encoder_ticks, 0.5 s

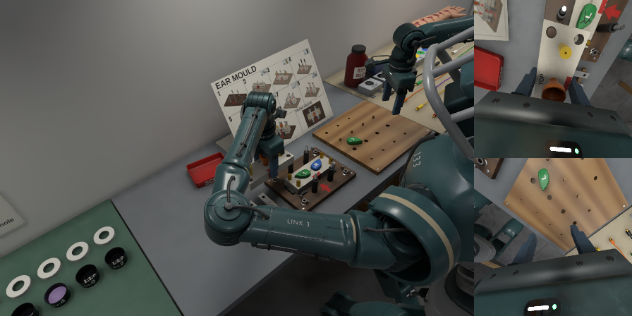R joints 143 54 -122 121 -59 88 1, 352 -228 144, 1 0 -100, 83 -56 1, 66. L joints 106 49 -90 105 104 -98 -34, 438 211 105, -1 -2 -100, -100 1 1, 58. Torso joints 305. Base. Camera -76 621 751, 63 -39 -67, -60 -79 -10
3679,2668,658,3425,1378,3045,2062,66,3250,2607,1025,3238,3231,929,1664,58,305,0,0,2048

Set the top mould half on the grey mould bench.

3670,2653,660,3418,1377,3035,2066,41,3259,2696,1003,3148,3197,910,1483,48,303,0,0,2048
